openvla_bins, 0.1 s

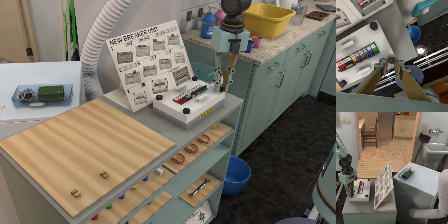R 225 -110 1247, -6 83 55, 97 -9 24, 23. Base. Camera 1511, 6 -83 -55

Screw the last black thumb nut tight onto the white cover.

128 128 128 126 154 145 19 128 128 128
